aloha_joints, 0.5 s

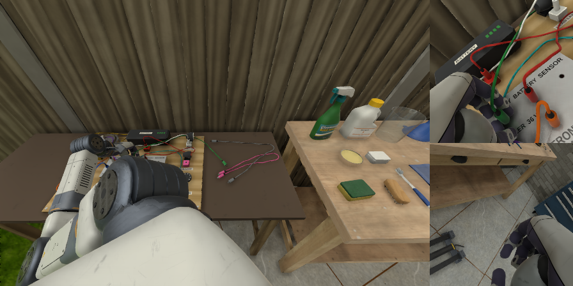R joints -46 70 68 124 79 -79 16, 392 -471 1092, 0 0 -100, 100 0 0, 6, tips 18 32 106, 18 62 108, 7 44 74, -10 40 66, -22 39 59. L joints -46 14 84 100 67 -69 -19, 35 682 868, 9 -8 -99, -66 -75 0, 6, tips 18 -32 124, 25 -62 127, 5 -44 121, -10 -43 56, -22 -42 51. Torso joints 731. Base. Head 58 43. Camera 93 70 1448, 38 62 -69, 85 -52 0
[-0.809, 0.250, 1.472, 1.739, 1.165, -1.203, -0.327, 0.06, 0.018, -0.032, 0.124, 0.025, -0.062, 0.127, 0.005, -0.044, 0.121, -0.010, -0.043, 0.056, -0.022, -0.042, 0.051, -0.795, 1.217, 1.178, 2.169, 1.377, -1.379, 0.272, 0.07, 0.018, 0.032, 0.106, 0.018, 0.062, 0.108, 0.007, 0.044, 0.074, -0.010, 0.040, 0.066, -0.022, 0.039, 0.059, 0.731, 0.000, 0.000, 0.000, 1.020, 0.759]

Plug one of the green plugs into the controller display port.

[-0.809, 0.242, 1.472, 1.745, 1.163, -1.201, -0.326, 0.22, 0.019, -0.021, 0.125, 0.027, -0.070, 0.127, 0.005, -0.045, 0.122, -0.010, -0.043, 0.056, -0.022, -0.042, 0.051, -0.795, 1.214, 1.179, 2.167, 1.378, -1.379, 0.268, 0.07, 0.018, 0.031, 0.106, 0.018, 0.062, 0.107, 0.007, 0.044, 0.074, -0.010, 0.040, 0.066, -0.022, 0.039, 0.059, 0.731, 0.000, 0.000, 0.000, 1.018, 0.759]
